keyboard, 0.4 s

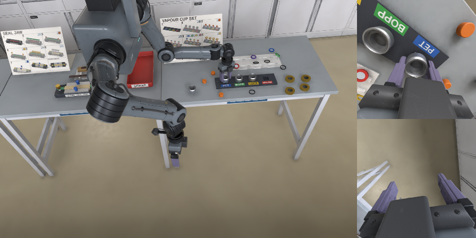R -71 1031 655, 0 100 0, -14 0 -99, 94. L 223 1219 1338, -1 100 0, -88 -1 -47, 48. Base. Camera 1265, -5 77 64, 100 6 0

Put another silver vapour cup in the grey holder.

L> d1 f8 x8
